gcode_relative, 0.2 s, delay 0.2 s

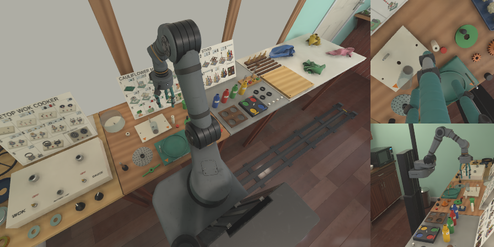R 548 -72 219, -1 0 -100, 0 -100 0, 70. Base. Head -31 55. Camera 2 131 837, 49 -29 -82, -52 -86 0

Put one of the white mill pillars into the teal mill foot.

G91 G1 X-0.6 Y-6.9 Z-33.9 A0.0 B0.0 C0.0 S43.7
